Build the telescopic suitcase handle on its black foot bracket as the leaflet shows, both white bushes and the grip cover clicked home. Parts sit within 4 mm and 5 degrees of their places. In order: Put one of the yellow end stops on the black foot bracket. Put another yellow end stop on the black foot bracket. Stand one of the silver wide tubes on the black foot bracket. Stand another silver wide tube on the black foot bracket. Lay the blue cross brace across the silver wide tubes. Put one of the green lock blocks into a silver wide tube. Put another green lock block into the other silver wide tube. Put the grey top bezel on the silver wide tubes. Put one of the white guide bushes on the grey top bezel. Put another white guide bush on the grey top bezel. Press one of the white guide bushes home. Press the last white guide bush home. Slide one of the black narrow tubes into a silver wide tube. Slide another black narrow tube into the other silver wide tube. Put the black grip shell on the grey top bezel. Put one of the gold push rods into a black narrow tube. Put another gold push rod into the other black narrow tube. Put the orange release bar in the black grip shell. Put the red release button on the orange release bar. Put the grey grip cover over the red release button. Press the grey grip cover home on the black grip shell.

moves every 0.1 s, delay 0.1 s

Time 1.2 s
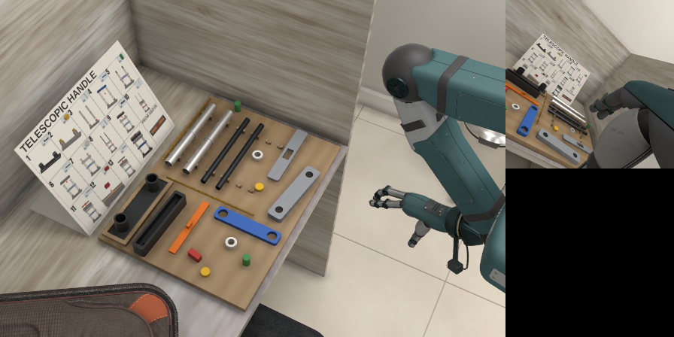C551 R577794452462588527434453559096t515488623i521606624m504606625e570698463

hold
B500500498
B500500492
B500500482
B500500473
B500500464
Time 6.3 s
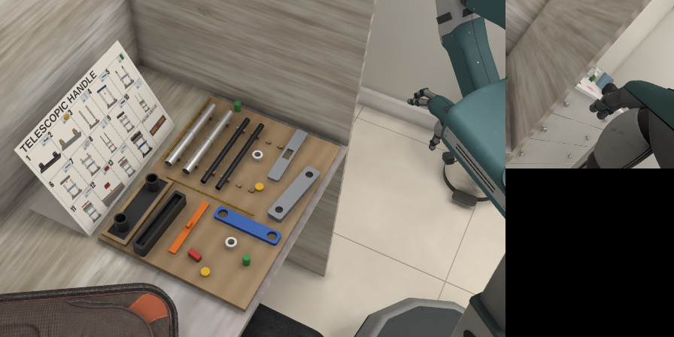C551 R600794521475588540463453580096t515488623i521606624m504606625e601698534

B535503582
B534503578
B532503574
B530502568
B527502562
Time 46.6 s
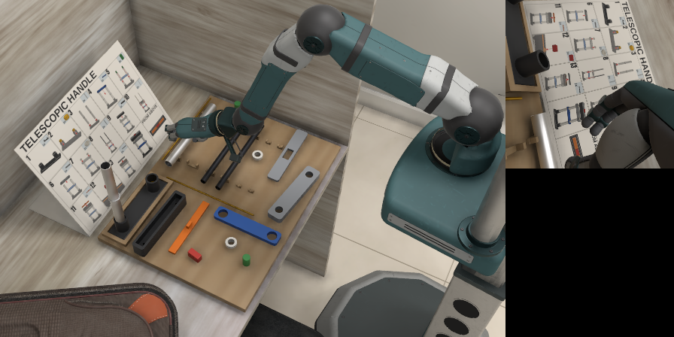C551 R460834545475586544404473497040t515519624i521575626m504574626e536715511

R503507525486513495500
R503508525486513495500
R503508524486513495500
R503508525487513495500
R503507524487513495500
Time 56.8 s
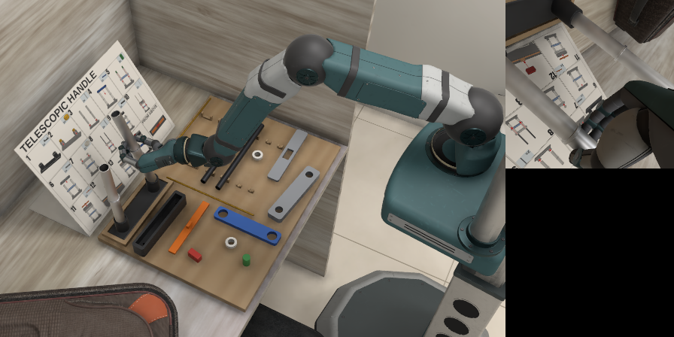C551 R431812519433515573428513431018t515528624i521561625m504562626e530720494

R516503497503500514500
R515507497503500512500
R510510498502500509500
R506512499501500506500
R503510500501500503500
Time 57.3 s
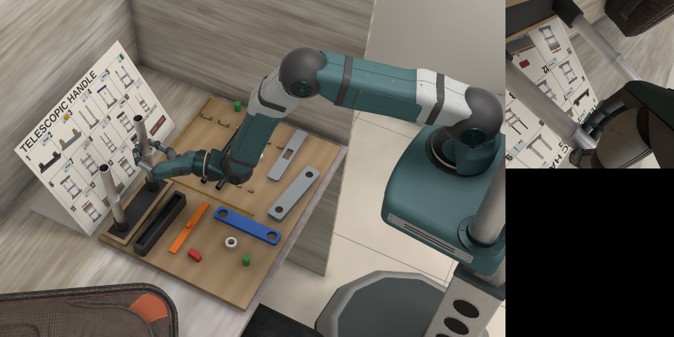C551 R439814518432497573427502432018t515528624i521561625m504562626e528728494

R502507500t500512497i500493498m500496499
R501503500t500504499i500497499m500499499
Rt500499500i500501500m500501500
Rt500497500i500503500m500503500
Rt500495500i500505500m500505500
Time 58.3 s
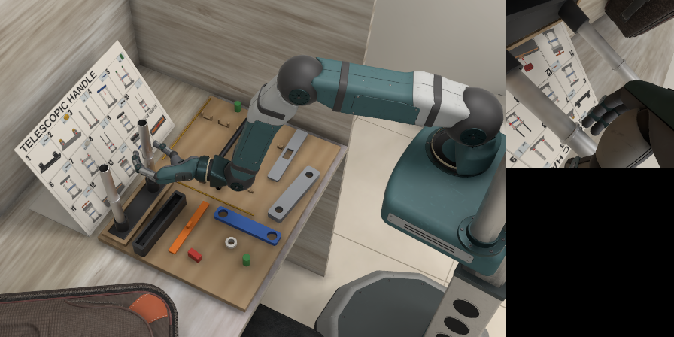C551 R439817518432494573427500432043t515518624i521576626m504576626e527733494

Ri500499500
hold
hold
hold
R502500498
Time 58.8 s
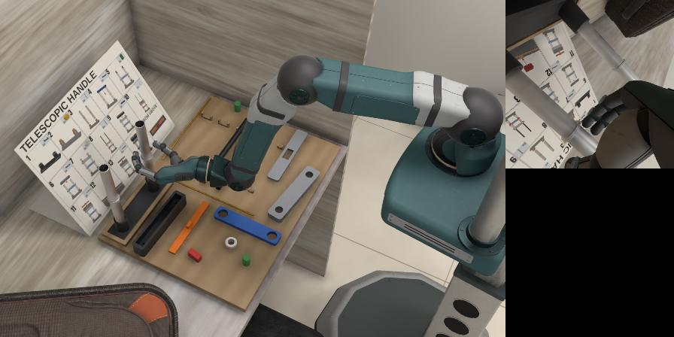C551 R439817518432494573427500432042t515518624i521575626m504576626e527733494

R504500496
R508500492500499500500
R511500489500498500500
R513499487
R513499487500498500500
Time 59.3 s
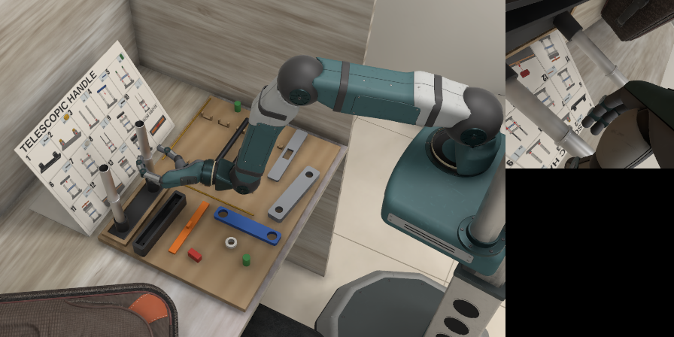C551 R443817514430495572428501430042t515518624i521575626m504576626e527731493

R510499490
R506501494
R503500497
R502500499500500500500
hold
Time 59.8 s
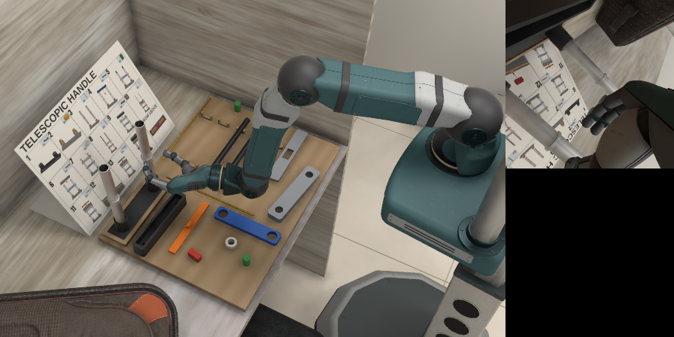C551 R447817510429494570430501429042t515518624i521575626m504576626e527730491

hold
Ri500501500
Rt500497501i499505501m500495498
Rt500488501i498515501m501482487
Rt500477500i496524500m501470467
Rt500474498i495524497m502474458
Rt500480497i496516496m501486464
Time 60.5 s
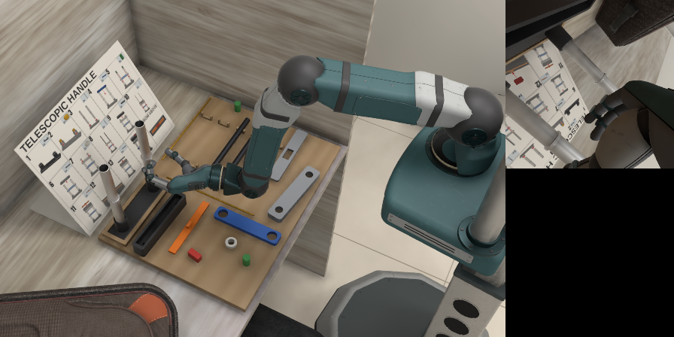C551 R447817510429495570430501429051t515508626i519590627m505557612e527730491

Rm501496483
Rm501498493
Rt501499500m500500496
hold
Rm500501498
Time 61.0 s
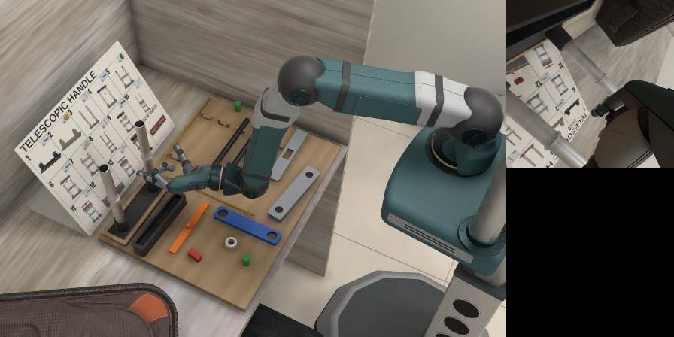C551 R447817510429495570430501429069t515488623i515601625m506542576e527730491

hold
Rt500505501i500495500
R502501499499500499500t500511501i500489500
R505502498497500498500t500513501
R511502496493500495500t500513500
R516503494489500493500t499512500i500492499
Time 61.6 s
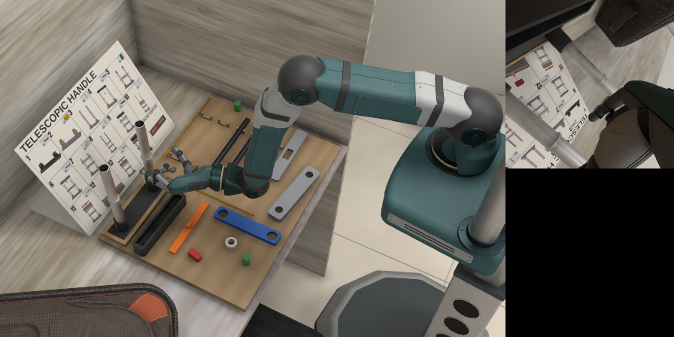C551 R448817510429497570430500429054t516498624i515590626m506543574e527729490

R520504493486500491500t499512500i500489500
R523505492485501490500t500503500i500495500
R524505492485501489500t501508500i501492500m500500498
R524505492485502488500t500503500i500498500m500501500
R524506492484503488500m500500501
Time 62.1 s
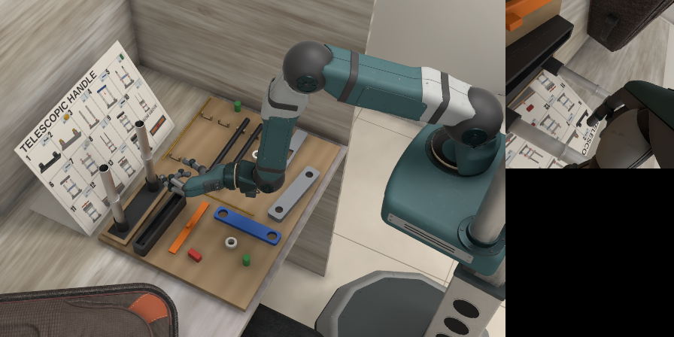C551 R458821506431524568429495430037t515510624i515581625m506543574e529718489

R523506492484503488500t500503500i500496500m500500501
R523506492485504488500t500501500i500501500
R523506493485505488500i500501500
R523506493485505488500
R522506492486506488500
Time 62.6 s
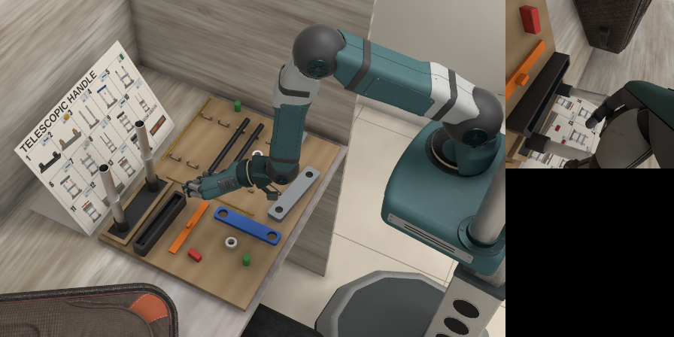C551 R471825501443555561423491436031t515515624i515578625m506544574e533708488

R522506492486506488500
R523507492486507488500
R522507492487508488500
R522507492487508488500
R522507492488509488500
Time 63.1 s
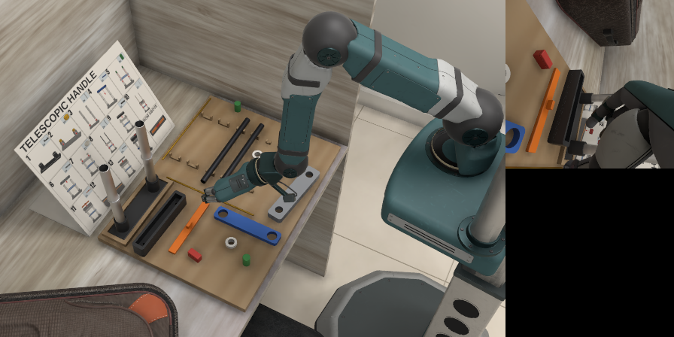C551 R483829497464579550415494448032t515515624i515579625m506544574e537700487

R523507492488509487500
R522507492488510487500
R522508492489510487500
R522508492489511487500
R523508492490511487500
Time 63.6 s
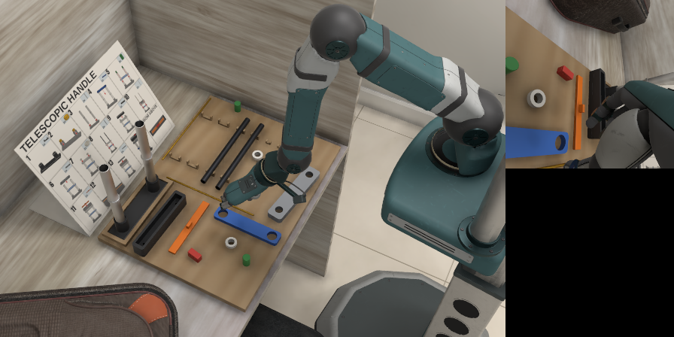C551 R495834492490593535407504463032t515515624i515579625m506544574e540695486

R523508492491512487500
R522508492491512487500
R522509492492512487500
R522509492493512487500
R523509492493513487500
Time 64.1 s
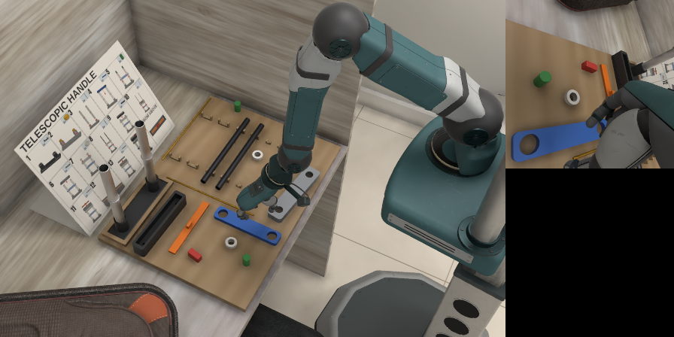C551 R508838487517597519404520481032t515515624i515579625m506544574e541694485

R522509493494513487500
R520509493495512488500
R517507494496510490500
R513505495497507492500
R509503497499505495500
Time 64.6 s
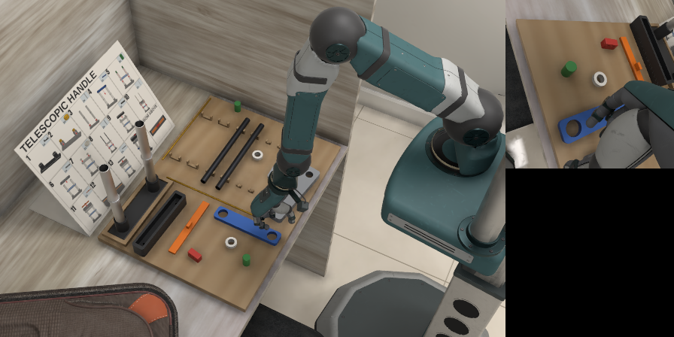C551 R520843483539592503408539498032t515515624i515579625m506544574e540696484

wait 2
R500500500500500500500
hold
R500501500
R500505499
R500510498
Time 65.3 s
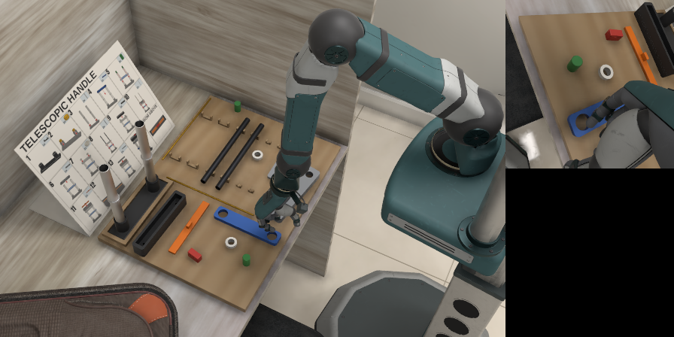C551 R522844482543590500410543502032t515515624i515579625m506544574e539697484

R499514498
R499515498
R499511496500499500500
R500506493500498500500
R499503489500497500500
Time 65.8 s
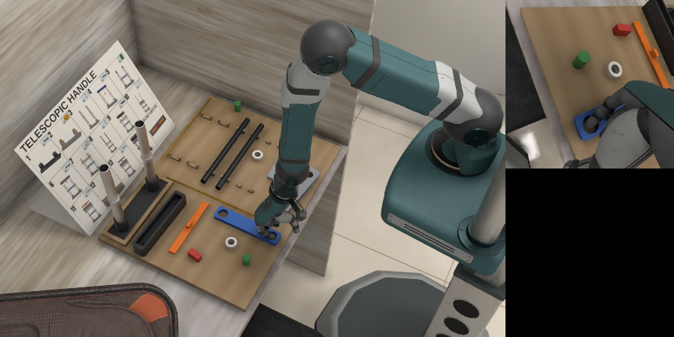C551 R522850481544590500410544501032t515515624i515579625m506544574e536702483

R498501487500496500500
R498500486500496500500
R499500486500496500500i500502500
R499500486500496500500
R499500487500496500500
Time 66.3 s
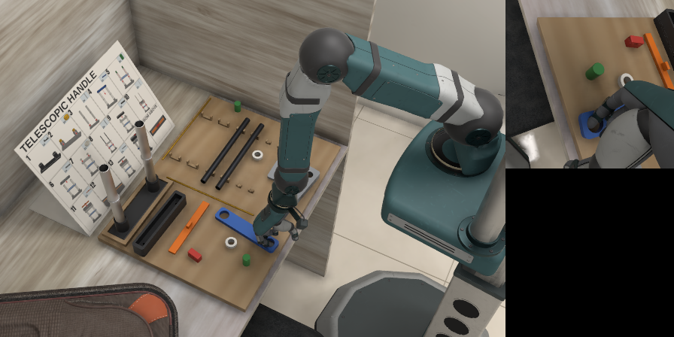C551 R521850475543590503410543496032t515515624i515579625m506544574e535703478

R499501489500496500500
R499501492
R500500495
hold
hold
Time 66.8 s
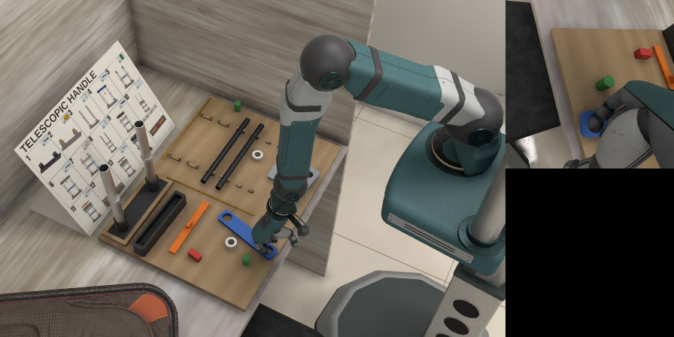C551 R520850470543590505410543491032t515515624i515579625m506544574e535703475

Ri501501500
hold
R500497500
R500494500500499500500t500498500i501501501
R500490501500498501500i500501500
R499488501501496502500
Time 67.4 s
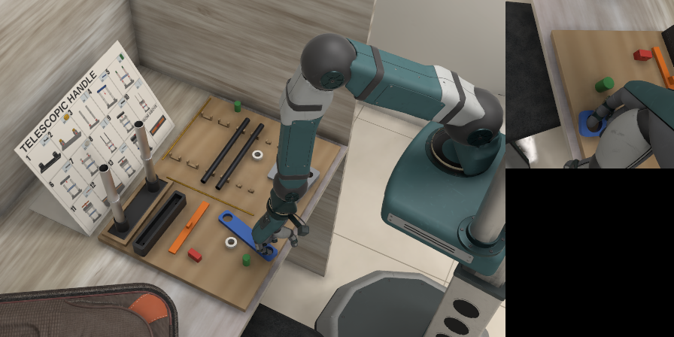C551 R520849470543590505410543491033t515515624i516581625m506544574e536702474

R497489502501493505500i499499500
R496492502502490508500
R495496502503488511500
R494499502503487512500
R494501502504486513500
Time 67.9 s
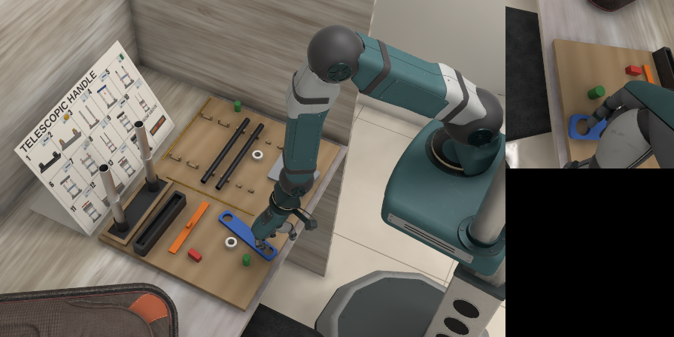C551 R518845471532594513408534480034t515513624i515580626m506544574e538698475

R495501502505486513500
R495501502505486513500
R495502502506487512500
R494502502506487512500
R494502502507487513500
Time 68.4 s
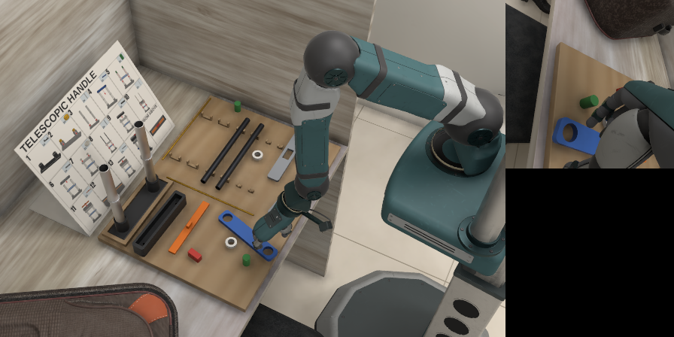C551 R514845473505596526410516459034t515513624i515580626m506544574e536701474

R495502502507488513500
R495502502508488513500
R495503503509488513500
R495503503509489514500
R495503502508491513500
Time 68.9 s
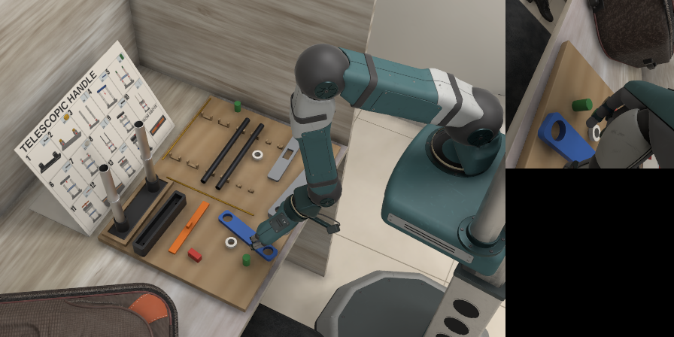C551 R510846474477590537419504442034t515513624i515580626m506544574e533708473

R496502502507492510500
R497502501506494507500
R498501501504496505500
hold
hold
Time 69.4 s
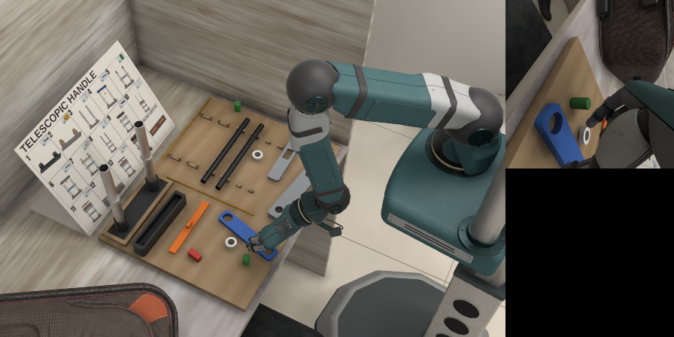C551 R508847475459581543426499432034t515513624i515580626m506544574e530716473

hold
R498504502500501500500
R496508504
R494511506501501500500
R493512507
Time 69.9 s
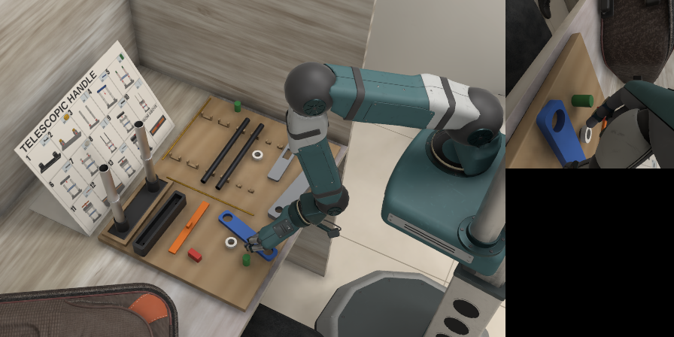C551 R507849476458579544426498432034t515513624i515580626m506544574e529718473

R493511507501501500500
R495509506
R497507504501500500500
R498505502
hold
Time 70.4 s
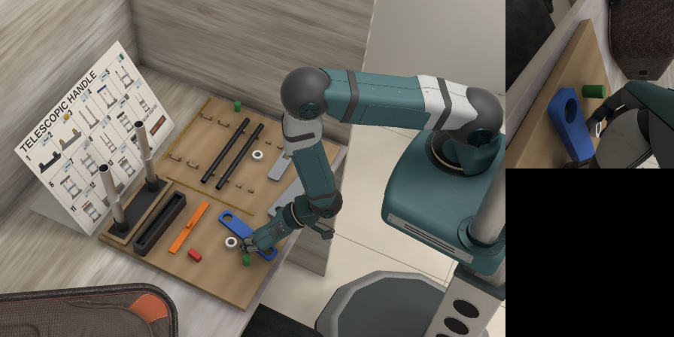C551 R504854479459579546426500433034t515513624i515580626m506544574e528723476

hold
Rt500505500i500494500
hold
Rt500505500i500494500
Rt500504500i500493500
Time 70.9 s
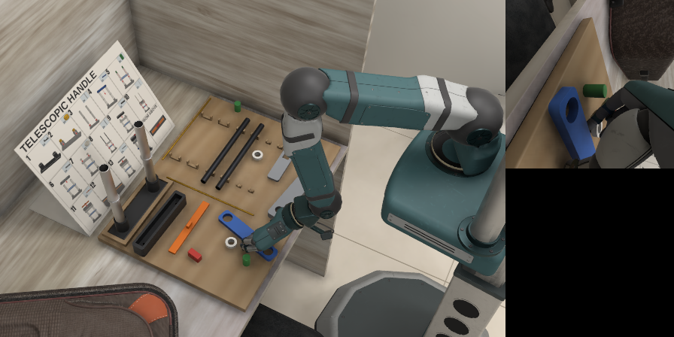C551 R504854479459578546426500433028t515516625i515575626m506543574e528723476

Rt500504500i500493500
Rt500504500i500493500
Rt500505500i500492500
Rt500501500i500497499
Rt501505499i501493498m500500499
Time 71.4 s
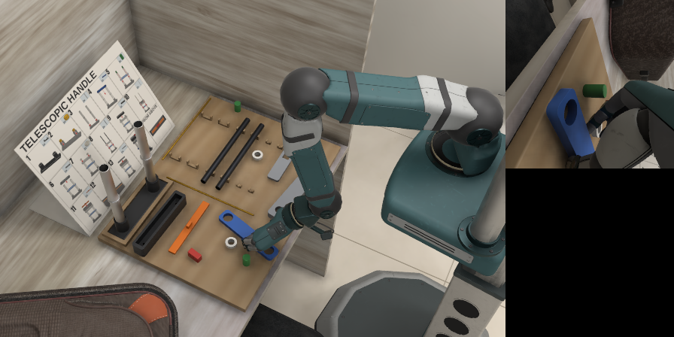C551 R504854479459578546426500433021t515520625i515569626m506543574e528723476

Rt501511498i502489497m500500497
Rt501515497i502486496
Rm500500497
Rt501515497i502486496m500500497
Rm500500497
Rm500500497
R500499501
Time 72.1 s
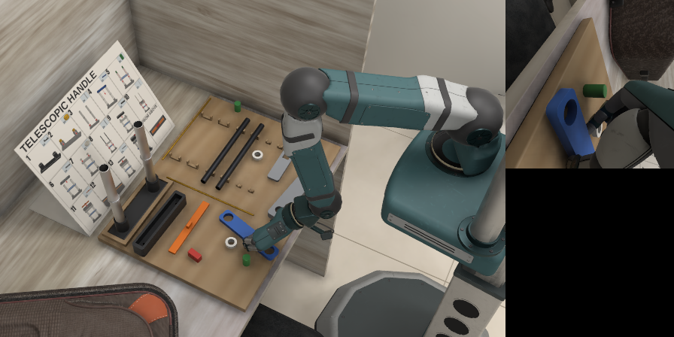C551 R504854479459578546426500433019t515521624i515567625m507544569e528723476

R500497500t501514497m500500497
R500493500
R498485501
R494477503m500500497
R488468505501501501500
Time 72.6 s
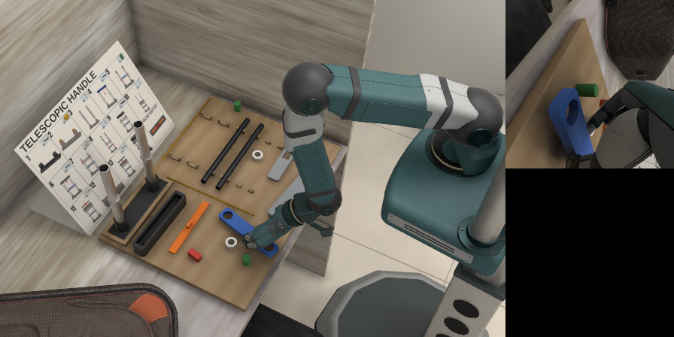C551 R503850479459578546425500433019t515521624i516567625m507544566e528720476

R482462507
R477457509501501500500m500501499
R474455510502501500500
R473453511502501501500
R473453511502501501500
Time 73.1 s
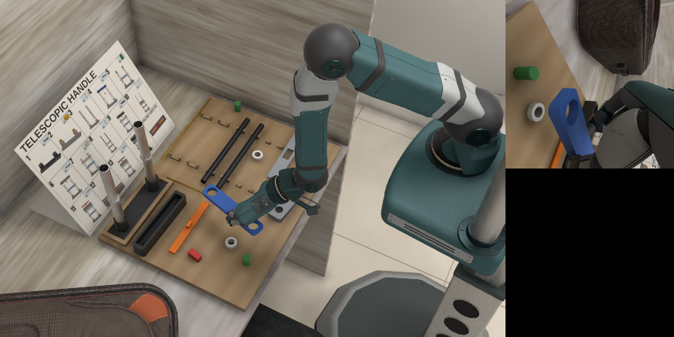C551 R492829483459577549424501434020t515521624i515567625m507545563e537700479

R472453511502501501500
R472454510502501500500
R471454511
R471454511501501499500
R470455512501502497500
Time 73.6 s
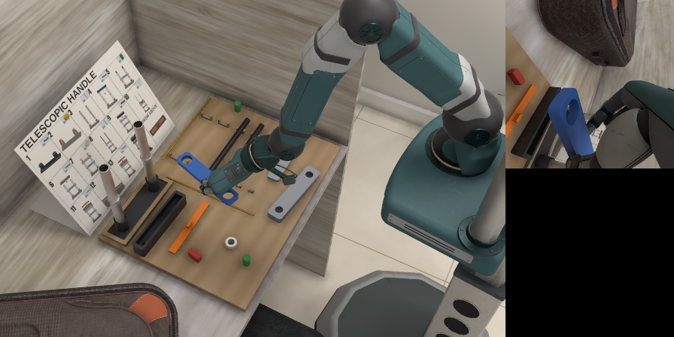C551 R480808488459575551423502436020t515521624i515567625m507545563e551682481

R468456512500502495500
R465458512500502493500
R463462513499503492500
R462470514499503490500
R462480515498503490500
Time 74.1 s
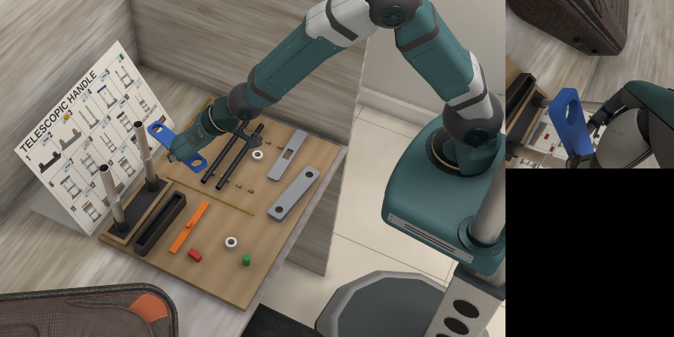C551 R463786494468579553422510438020t515521624i515567625m507545563e560675483

R467493514499503491500
R475502512499502493500
R486506507499501496500
R494506503
R498503501500500500500
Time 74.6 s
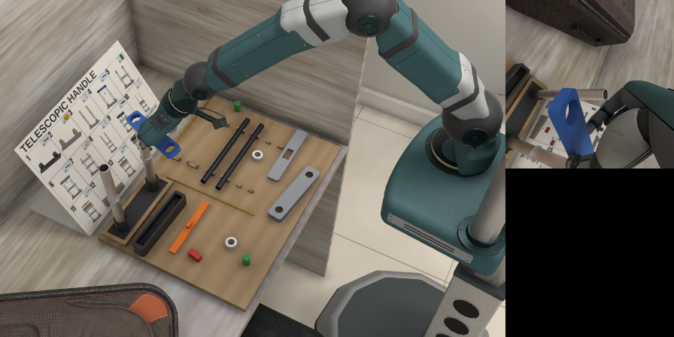C551 R449783501483584552421520441020t515521624i515567625m507545563e552682485

R500501500
hold
hold
R500502501501499501500
R501504502502497502500
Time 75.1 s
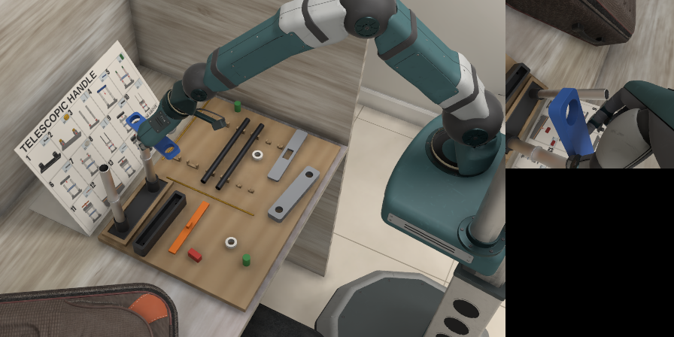C551 R448784501482584552421520441020t515521624i515567625m507545563e551682485

R502505502
R503504501501498501500
R503504500
R502503500500500500500
R500503500
